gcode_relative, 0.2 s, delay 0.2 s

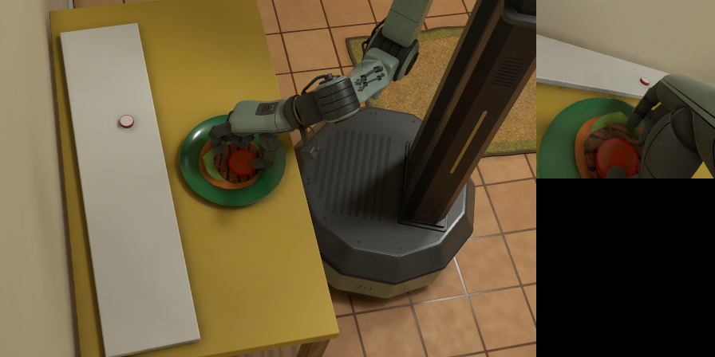R 387 394 37, 18 17 -97, 98 -14 16, 37, tips 20 18 138, 20 95 139, 8 52 90, -13 48 80. Camera 293 1211 1423, 2 -49 -87, -98 -17 8

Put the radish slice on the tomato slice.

G91 G1 X0.0 Y0.4 Z3.0 A0.0 B0.0 C0.0 S37.1
